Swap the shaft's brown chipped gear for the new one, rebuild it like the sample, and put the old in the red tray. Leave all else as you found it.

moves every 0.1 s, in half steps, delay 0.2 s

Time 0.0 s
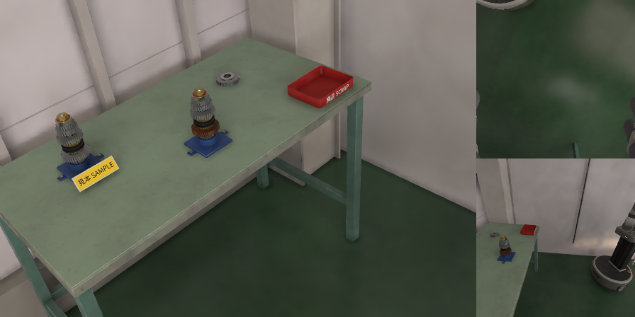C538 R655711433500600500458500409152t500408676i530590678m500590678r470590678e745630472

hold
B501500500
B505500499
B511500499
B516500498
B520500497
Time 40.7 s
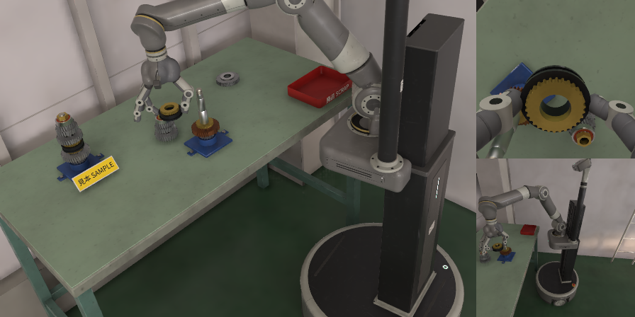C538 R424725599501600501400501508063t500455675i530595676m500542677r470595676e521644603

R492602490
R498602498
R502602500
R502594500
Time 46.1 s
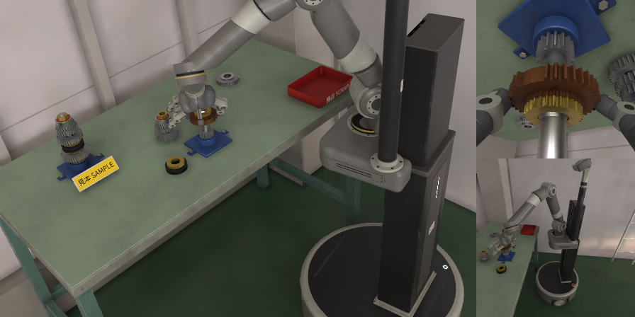C538 R446734624497584554400499495085t500443676i530602673m500551678r470604672e536635594

R500390502
R500394510
R497406524
R492456558502504498500
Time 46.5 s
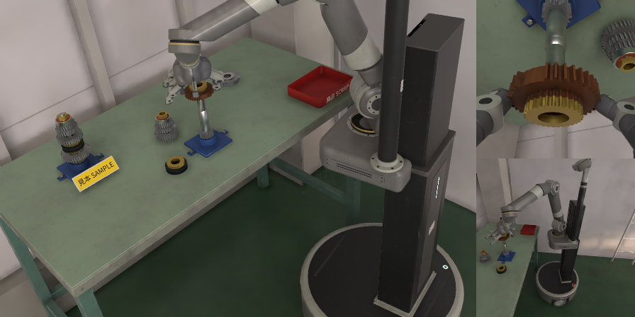C538 R446711626497584554400499495085t500443676i530596676m500551678r470600675e544632594

R491508586
R488538598500504500500
R491542594500504500500
R491542592502504500500
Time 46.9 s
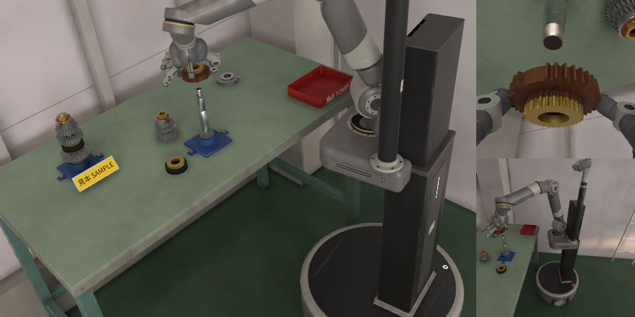C538 R444712642499584554400500498084t500443676i530596676m500551678r470599675e541633598

R489544592502504502500
R489544592500504502500
R491542592500504500500
R491542592502504500500
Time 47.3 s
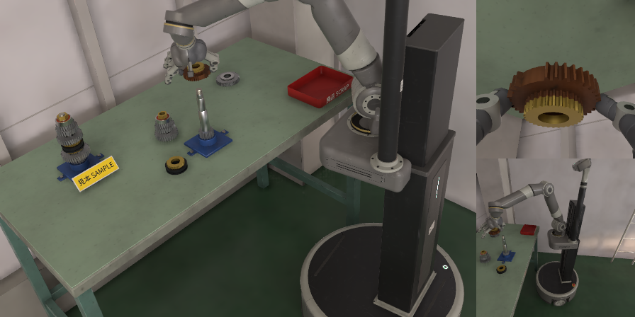C538 R442723663501584554400500502084t500443676i530596676m500551678r470599675e533637604

R491546592502504502500
R490550588500504502500
R491558582
R492568572502502502500
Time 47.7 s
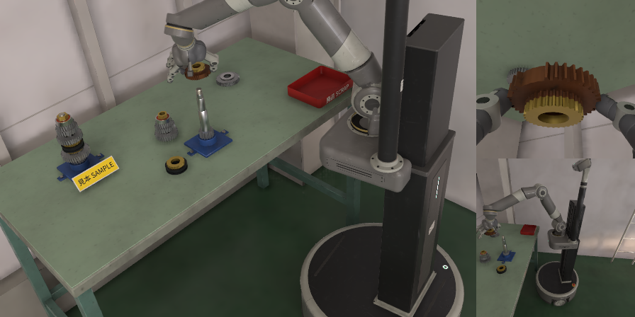C538 R440735683503584554400501505084t500443676i530596676m500551678r470599675e524643612

R494576560502502502500
R496580540
R497576524
R498554508
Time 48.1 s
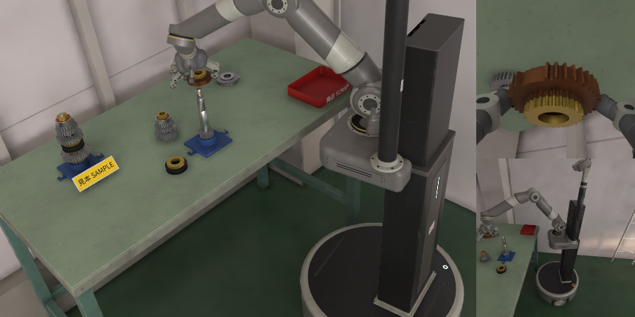C538 R438752697504584554400500507084t500443676i530596676m500551678r470599675e515652620

R500532500
R501510496
R501498496500500500500
hold
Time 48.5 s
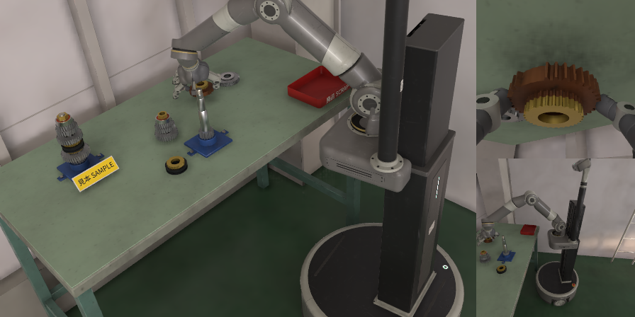C538 R438762699504584555400500507084t500443676i530596676m500551678r470599675e512655621

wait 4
R502494498
hold
hold
hold
Ri500516491r500514491
Ri500519489r500518488
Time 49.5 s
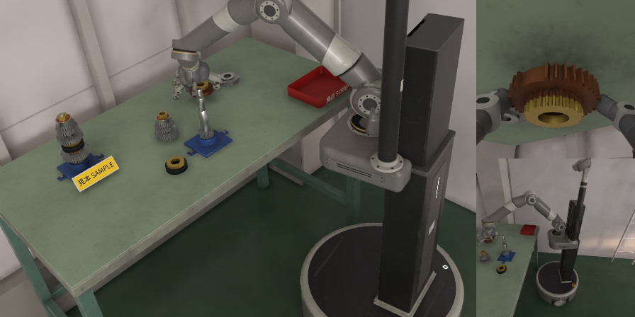C538 R438762699504584554400500507084t500443676i530596676m500551678r470600675e512655621

Ri500519488r500518488
Ri500517487r500516487
Ri500513490
Rt500539492m500445483
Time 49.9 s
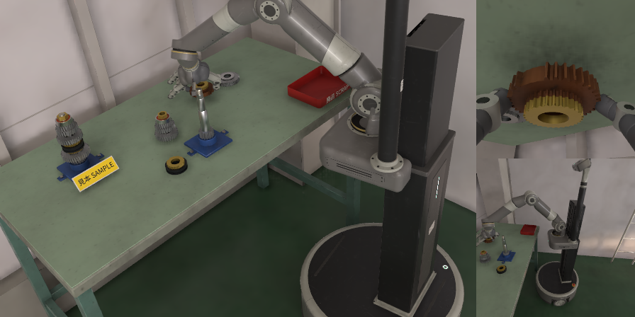C538 R438762699504584554400500507085t500443676i530618662m500551678r470621660e512655621

Rr500506495
hold
hold
R500500498
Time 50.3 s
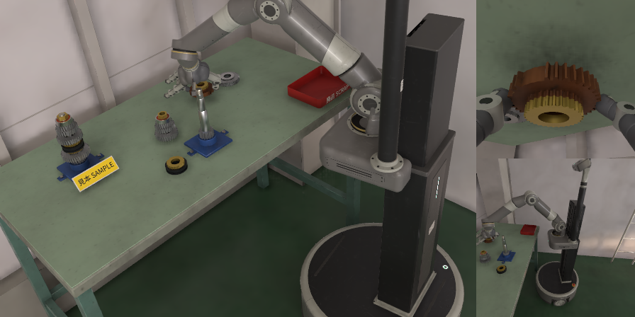C538 R438762699504584554400500507084t500444676i530624657m500552678r470626656e512655621

R500510498
R500520498
R502524498
R502518498
